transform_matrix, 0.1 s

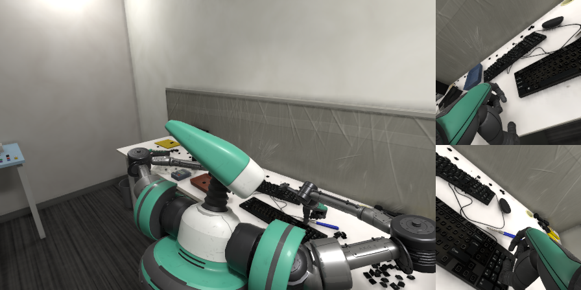R 545 -178 80, 1 1 -100, 98 -20 1, 10, tips 17 29 106, 17 65 108, 7 43 74, -10 40 66, -21 39 59. L 513 194 85, 0 -1 -100, -100 1 0, 28, tips 16 -17 107, 16 -76 108, 6 -43 75, -10 -40 66, -22 -39 59. Base. Camera -322 -322 702, 77 54 -33, 57 -82 -1
right matrix: 0.203 0.979 0.014 0.545 0.979 -0.203 0.010 -0.178 0.013 0.012 -1.000 0.080; gripper: 0.010; thumb: 0.017 0.029 0.106; index: 0.017 0.065 0.108; middle: 0.007 0.043 0.074; ring: -0.010 0.040 0.066; little: -0.021 0.039 0.059
left matrix: -0.009 -1.000 -0.001 0.513 -1.000 0.009 -0.007 0.194 0.007 0.001 -1.000 0.085; gripper: 0.028; thumb: 0.016 -0.017 0.107; index: 0.016 -0.076 0.108; middle: 0.006 -0.043 0.075; ring: -0.010 -0.040 0.066; little: -0.022 -0.039 0.059
base: 0.000 0.000 0.000

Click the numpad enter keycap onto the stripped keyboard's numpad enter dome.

right matrix: 0.549 0.836 0.007 0.547 0.836 -0.549 0.006 -0.171 0.009 0.003 -1.000 0.084; thumb: 0.017 0.028 0.107; index: 0.018 0.064 0.108; middle: 0.007 0.043 0.073; ring: -0.010 0.040 0.065; little: -0.022 0.039 0.059
left matrix: -0.008 -1.000 -0.001 0.513 -1.000 0.008 -0.006 0.194 0.006 0.001 -1.000 0.084; gripper: 0.027; index: 0.017 -0.075 0.108; middle: 0.006 -0.043 0.074; little: -0.021 -0.039 0.059
